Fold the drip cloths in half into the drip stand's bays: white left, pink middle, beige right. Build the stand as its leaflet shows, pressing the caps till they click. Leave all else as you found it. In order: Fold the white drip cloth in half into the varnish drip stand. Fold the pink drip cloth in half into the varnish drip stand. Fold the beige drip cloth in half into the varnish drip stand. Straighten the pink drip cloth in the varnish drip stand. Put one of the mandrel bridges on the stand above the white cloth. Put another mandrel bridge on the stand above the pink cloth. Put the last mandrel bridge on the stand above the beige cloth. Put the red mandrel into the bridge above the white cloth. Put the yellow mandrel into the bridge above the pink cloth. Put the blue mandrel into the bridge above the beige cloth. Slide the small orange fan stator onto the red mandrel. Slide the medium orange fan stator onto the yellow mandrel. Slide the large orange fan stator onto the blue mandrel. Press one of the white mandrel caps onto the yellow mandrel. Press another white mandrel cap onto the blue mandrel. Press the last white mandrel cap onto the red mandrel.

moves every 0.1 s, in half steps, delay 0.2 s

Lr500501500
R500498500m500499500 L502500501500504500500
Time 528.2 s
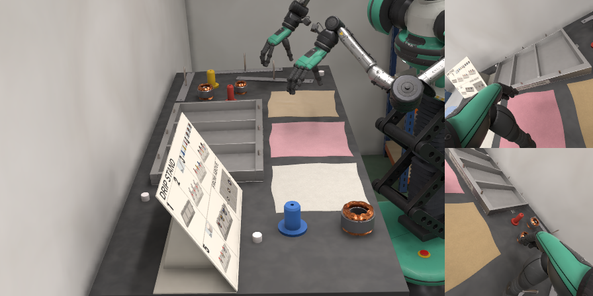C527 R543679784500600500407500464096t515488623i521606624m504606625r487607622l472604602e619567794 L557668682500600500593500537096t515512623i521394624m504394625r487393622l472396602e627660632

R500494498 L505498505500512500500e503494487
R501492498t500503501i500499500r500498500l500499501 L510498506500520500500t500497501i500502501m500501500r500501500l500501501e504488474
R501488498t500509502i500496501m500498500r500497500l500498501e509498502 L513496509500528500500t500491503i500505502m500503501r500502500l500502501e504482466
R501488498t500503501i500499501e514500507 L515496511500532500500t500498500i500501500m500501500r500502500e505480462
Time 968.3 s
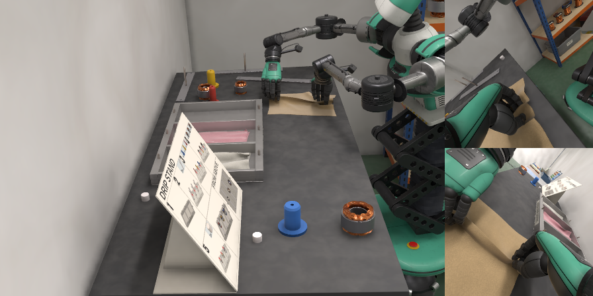C527 R537702742500600499487499401000t515540624i521551626m503549625r487547622l472548609e598657824 L584706732500600503486503401015t516464623i521433625m504435625r488438622l473437609e603656627

hold
Lt500502501i500502500m499500501
Lm499500500
Lt500498499i500505499m499501500
L500510494t500495498i500506498m500502499r500501500
L500508492498500499500t501489497i500509498m500503499
L499508490t502483494i500514496m500505498
L498508490498500500500t503476489i499519494m500507497
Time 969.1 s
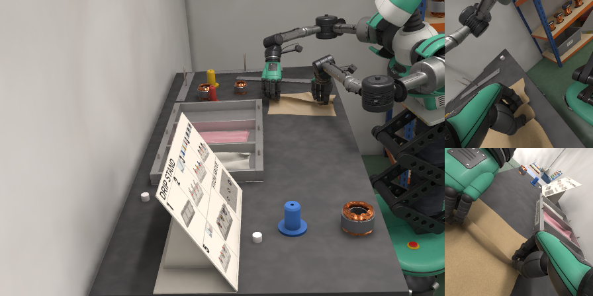C527 R537702742500600499487499401000t515540624i521551626m503549625r487547622l472548609e598657824 L584706731500600503486503401014t515463623i521432625m504436625r487439622l473437609e604656627

L498508492t502479489i499517494m501508497r500501500l500501500
L498508492500500500500r500502500l500502500
L498508492i500516495
L498508492i500517495m500507498
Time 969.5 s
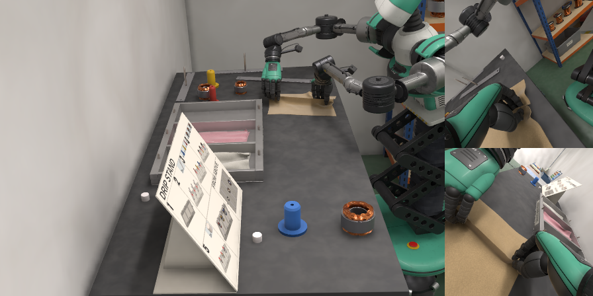C527 R537702742500600499487499401000t515540624i521551626m503549625r487547622l472548609e598657824 L584706730500600503486503401000t516452619i520438624m504439624r487440622l473438609e604656626

L499510490t502482491r500501499l500501500
L499510490i499518494m500508497r500502499l500502500
L499510490t502482490r500502500
Lt502481490i499519493m501509497r500502500l500502500
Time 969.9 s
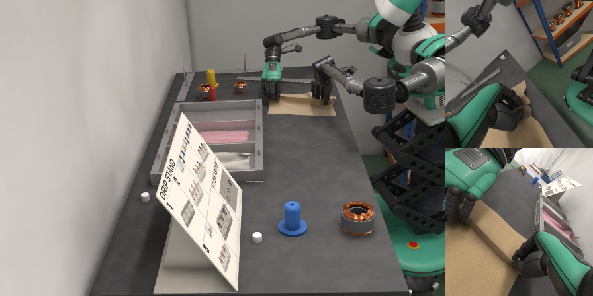C527 R537702742500600499487499401000t515540624i521551626m503549625r487547622l472548609e598657824 L583706730500600504486504401000t517451619i521437625m504439624r487442622l473440609e605657625

L500510492498500500500
Li499520493
Lr500502500l500501500
Lt503481489m500510496
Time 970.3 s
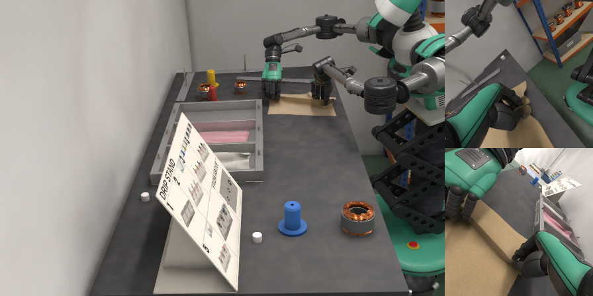C527 R537702742500600499487499401000t515540624i521551626m503549625r487547622l472548609e598657824 L583706729500600505486504401000t517451620i521437625m505439625r487443622l472441609e605657625

hold
hold
Ll500501500
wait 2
R498496499 L499500494
R498492499 L499490496
R500486498 L502476500t503480489i499520493
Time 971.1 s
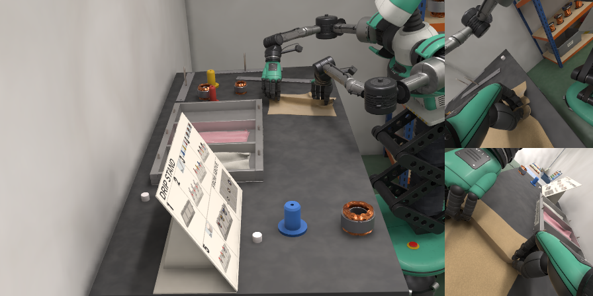C527 R537702742500600499487499401000t515540624i521551626m503549625r487547622l472548609e598657824 L583706729500600504486504401000t516451620i521437625m504440625r487444622l472442610e605657625

R501480498 L503464505
R501476498 L504460509r500501500l501501499
R500474498 L503460512498500500500t503479488i500520492m501510496l501502499
R497470497 L499462513496500501500
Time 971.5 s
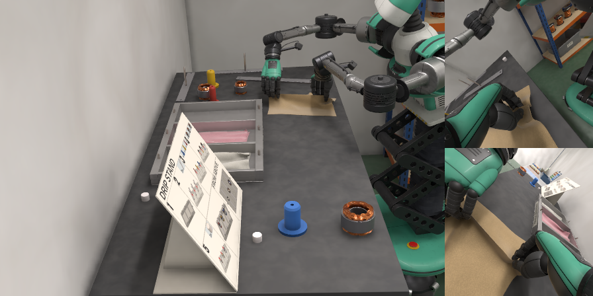C527 R537698742500600499487499401000t515540624i521551626m503549625r487547622l472548609e598656824 L583699730500600503486503401000t516452620i520438626m504441625r487445622l472442609e604654626

R497468495 L500462515r500501500l500501500
R499468494 L500462515498500499500e490474519
R499466496 L500460515498500499500
R498464499500496500500 L499460513498498500500
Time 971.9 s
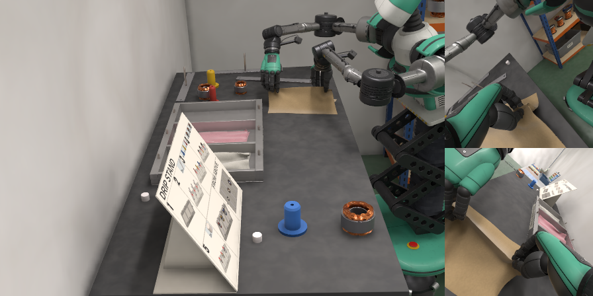C527 R536692741500600499487499401000t515540624i521551626m503549625r487547622l472548609e597655823 L583692732500600501486501401000t516452620i520438626m505441625r487446622l473444609e603651628

R496462499500494500500e491482490 L497462511499496502500
R494462501502494500500 L497462511498494500500
R492460502500494500500 L494462510500494500500
R490462502500494500500 L492464508500494500500
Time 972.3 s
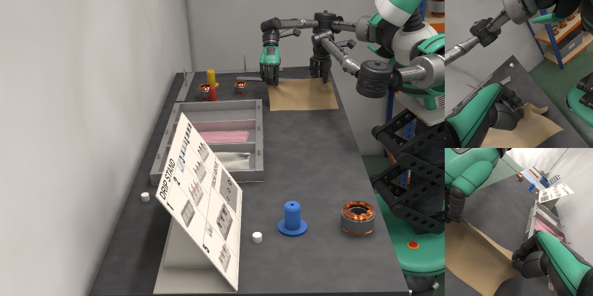C527 R535684741500600499490499401000t515540624i521551626m503549625r487547622l472548609e596652821 L582684735500600500488500401000t516452620i520438626m505441625r487446622l473444609e601646632

R488462503500494500500 L490464511500494500500
R485464506 L486464512498494500500
R482466509500496500500 L483468513
R476472510 L477474516
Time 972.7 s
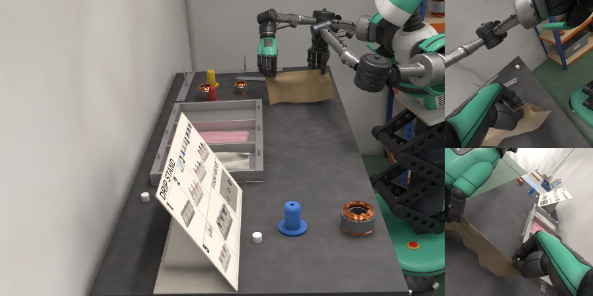C527 R532675742500600499494499400000t515540624i521551626m503549625r487547622l472548609e593649818 L580675737500600499493499400000t516452620i520438626m505441625r487446622l472444609e600641635

R472480511 L473480515e493488522
R476486510 L474484513e495488520
R482490509 L482488509
R491494504 L491494506
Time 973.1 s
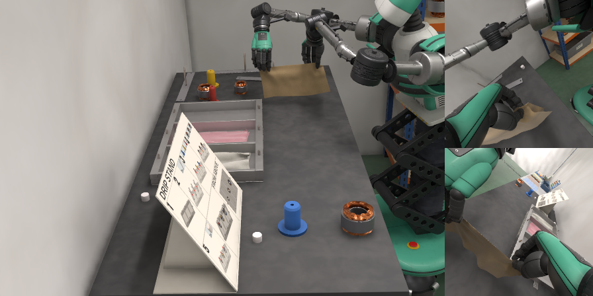C527 R528671744501600499496499400000t515540624i521551626m503549625r487547622l472548609e591648815 L575671740500600499494499400000t516452620i520438626m505441625r487446622l473444609e599639639

hold
L502500500
hold
hold
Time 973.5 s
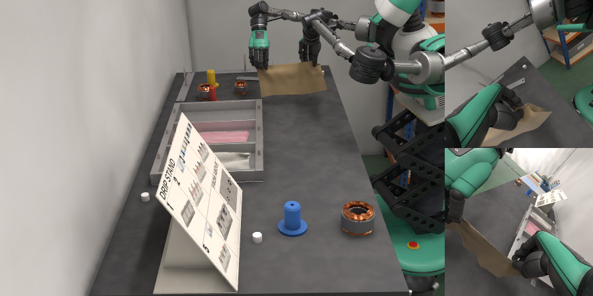C527 R526670744501600499496499400000t515540624i521551626m503549625r487547622l472548609e590647813 L573670741500600499494499400000t516452620i520438626m505441625r487446622l473444609e598638642

hold
hold
R500498500
hold
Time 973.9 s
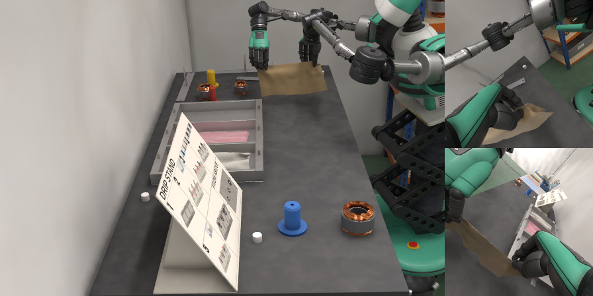C527 R526670744501600499496499400000t515540624i521551626m503549625r487547622l472548609e590647813 L573670741500600499494499400000t516452620i520438626m505441625r487446622l473444609e599638641

hold
hold
hold
hold
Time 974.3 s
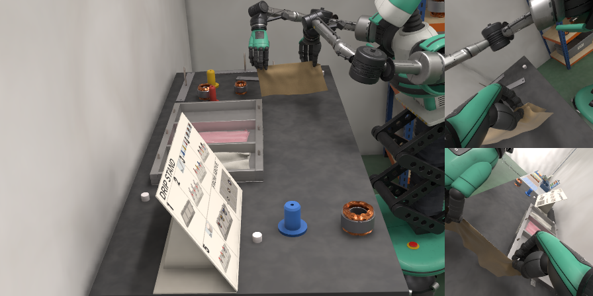C527 R526670745501600499496499400000t515540624i521551626m503549625r487547622l472548609e590647813 L573670741500600499494499400000t516452620i520438626m505441625r487446622l473444609e599638641

hold
hold
hold
hold
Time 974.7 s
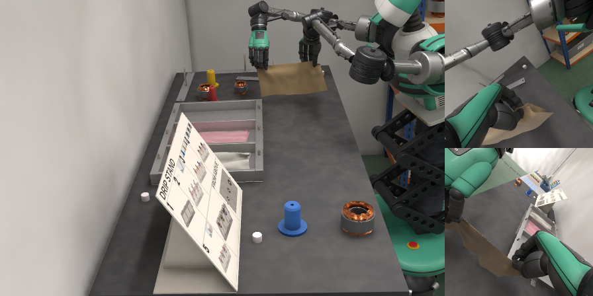C527 R526670744501600499496499400000t515540624i521551626m503549625r487547622l472548609e590647813 L573670741500600499494499400000t516452620i520438626m505441625r487446622l473444609e599638641

hold
hold
hold
hold
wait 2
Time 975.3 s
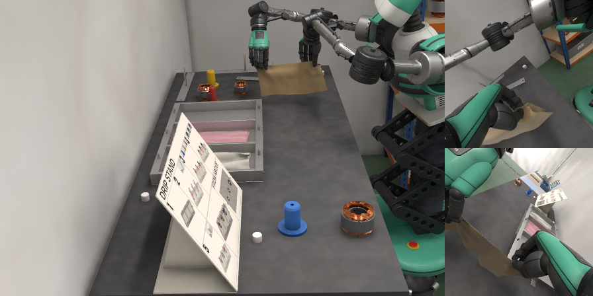C527 R526670744501600499496499400000t515540624i521551626m503549625r487547622l472548609e590647813 L573670741500600499494499400000t516452620i520438626m505441625r487446622l473444609e599638641

hold
hold
hold
hold
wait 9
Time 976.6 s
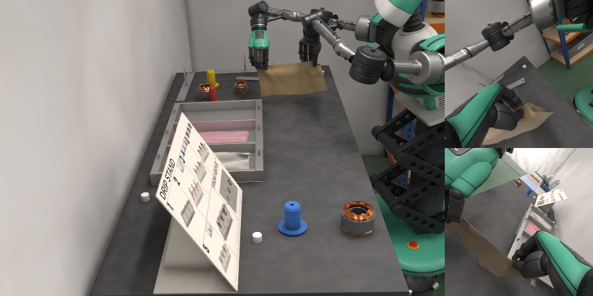C527 R526670744501600499496499400000t515540624i521551626m503549625r487547622l472548609e590647813 L573670741500600499494499400000t516452620i520438626m505441625r487446622l473444609e599638641

hold
hold
hold
hold
hold
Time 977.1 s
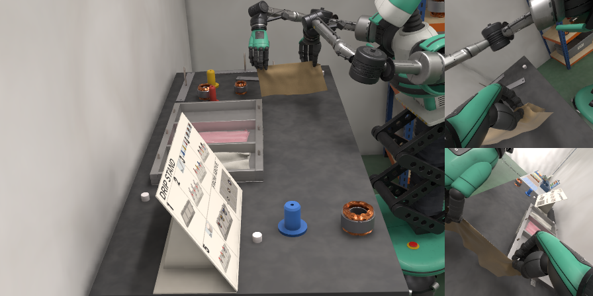C527 R526670744501600499496499400000t515540624i521551626m503549625r487547622l472548609e590647813 L573670741500600499494499400000t516452620i520438626m505441625r487446622l473444609e599638641

hold
hold
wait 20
Lt503478488
hold
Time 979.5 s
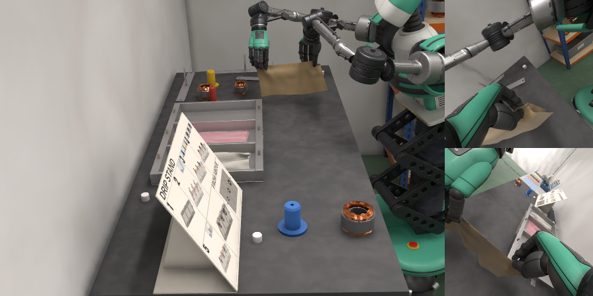C527 R526670744501600499496499400000t515540624i521551626m503549625r487547622l472548609e590647813 L573670741500600499494499400000t516452620i520438626m505441625r487446622l473444609e599638641

Li500521492
hold
Ll500501500
Lm500510496r500501500
hold
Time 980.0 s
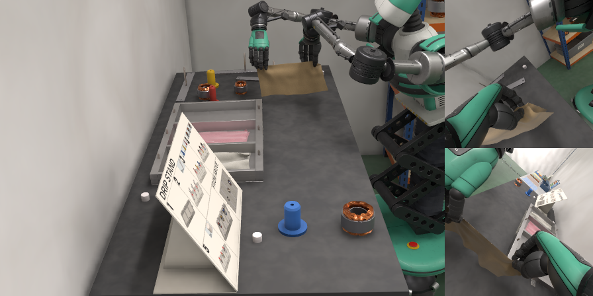C527 R526670744501600499496499400000t515540624i521551626m503549625r487547622l472548609e590647813 L573670741500600499494499400000t518452621i524439626m505442625r487446622l473444609e599638641

hold
Lt501477487
Ll500501500
Li496521492
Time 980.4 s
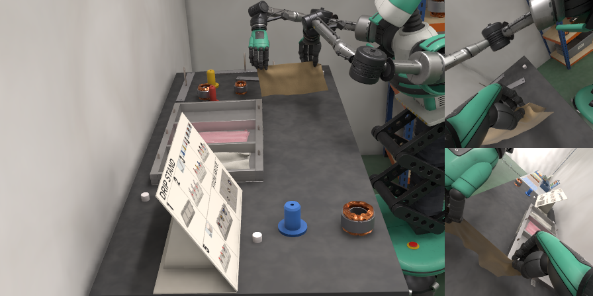C527 R526670744501600499496499400000t515540624i521551626m503549625r487547622l472548609e590647813 L573670741500600499494499400000t518452621i524439626m504443625r487447622l473445609e599638641

hold
hold
Lr500501500
Lt502476487
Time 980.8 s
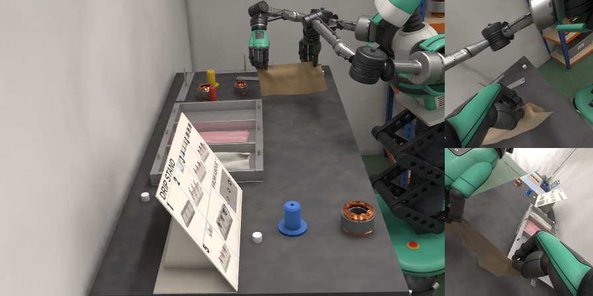C527 R526670744501600499496499400000t515540624i521551626m503549625r487547622l472548609e590647813 L573670741500600499494499400000t518452621i523439626m504444625r487447622l472445609e599638641

hold
Lm500509496
Li497522491l500501500
hold
